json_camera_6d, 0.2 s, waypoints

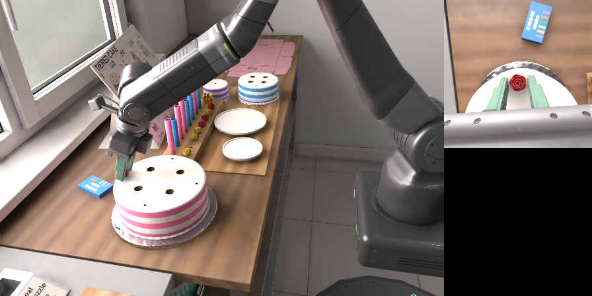R -224 50 883, -28 77 58, 23 -53 82, 30. Base. Camera 612, -6 -84 -53
{"arm": {"position": [-0.224, 0.050, 0.883], "rotation": [-0.934, -0.358, 0.026, 0.226, -0.531, 0.816], "gripper": 0.030}, "base": [0.000, 0.000, 0.000]}

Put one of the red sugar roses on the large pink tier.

{"arm": {"position": [-0.224, 0.046, 0.880], "rotation": [-0.933, -0.359, 0.025, 0.226, -0.530, 0.817], "gripper": 0.039}, "base": [0.000, 0.000, 0.000]}
